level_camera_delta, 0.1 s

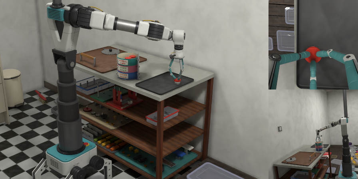R 289 947 2449, 0 100 0, -32 0 95, 18, tips 0 -15 199, 14 8 199, -13 7 199. Base. Camera 995, 0 39 92, 100 0 0

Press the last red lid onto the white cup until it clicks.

R499518499500500500501t500500500i500500500m499500500 B500500500
